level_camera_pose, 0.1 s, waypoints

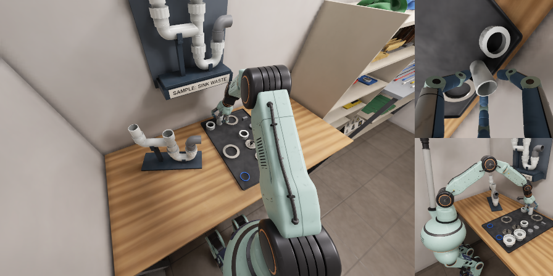R 84 639 700, -17 94 30, -45 -35 82, 54, tips 0 -35 147, 31 18 146, -30 17 147. Base. Camera 708, 0 78 63, 100 0 0
R521660425483594530455465582054t500500500i500500500m500500500 B500500500

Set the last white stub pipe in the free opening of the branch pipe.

R521660425483594530455465582048t500505500i496498500m504497500 B499500500
